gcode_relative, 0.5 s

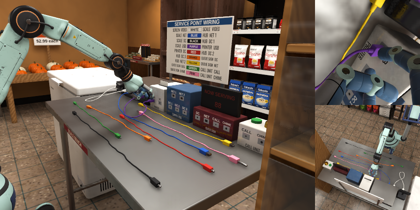R 652 -4 859, 65 1 -76, 76 -2 65, 36, tips 0 28 103, 18 14 147, -20 16 147. Base. Camera 40 -943 1153, 56 78 -28, 81 -59 1

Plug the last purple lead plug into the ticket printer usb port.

G91 G1 X-71.9 Y-68.0 Z3.2 A-0.6 B2.8 C-3.1 S34.0
M100 (index) 0.9 -1.7 0.1
M100 (middle) 1.4 -3.6 0.0
